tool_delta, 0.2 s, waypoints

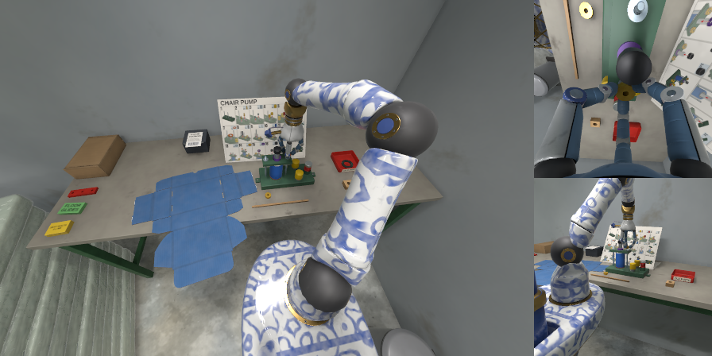R 91 509 538, 0 100 1, 25 -1 97, 20, tips 0 -16 145, 20 10 147, -14 9 146. Base. Head -10 51. Camera 679, 0 78 62, 100 0 0

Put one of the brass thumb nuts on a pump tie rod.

R500500505500500500485t501506497i481491490m511499495 B500500500 E499499
